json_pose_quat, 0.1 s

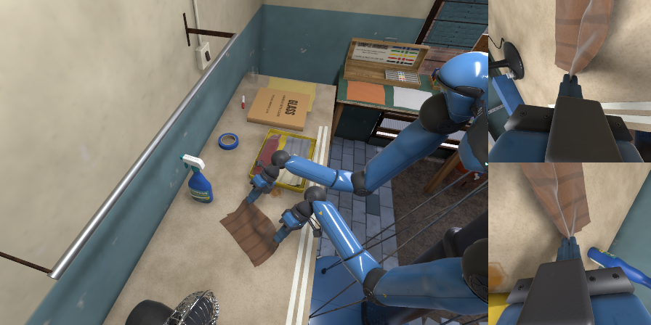R 592 -128 919, 42 43 -80, 56 57 61, 3. L 448 14 919, 43 44 -79, -55 -57 -61, 3. Base. Camera 453 464 1845, 18 -64 -75, -97 -26 -1
{"right": {"position": [0.592, -0.128, 0.919], "rotation": [0.121, 0.360, 0.877, 0.296], "gripper": 0.003}, "left": {"position": [0.448, 0.014, 0.919], "rotation": [0.298, -0.877, 0.357, -0.121], "gripper": 0.003}, "base": [0.000, 0.000, 0.000]}

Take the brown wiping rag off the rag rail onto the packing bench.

{"right": {"position": [0.582, -0.138, 0.906], "rotation": [0.122, 0.360, 0.878, 0.292], "gripper": 0.000}, "left": {"position": [0.438, 0.003, 0.906], "rotation": [0.293, -0.879, 0.358, -0.118], "gripper": 0.000}}
